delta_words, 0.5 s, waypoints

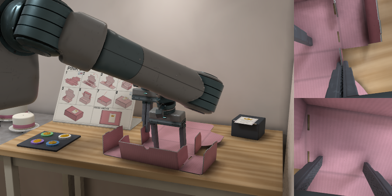R 85 513 1309, 8 99 15, -88 0 47, 99. L -5 469 1442, -6 99 -11, -88 0 47, 2. Base. Camera 529, 0 23 97, 100 0 0

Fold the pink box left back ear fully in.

R right 1 down 14 tipaway 0 open 1 L left 25 up 10 near 45 tipaway 19 tipright 10 open 2 B500500500
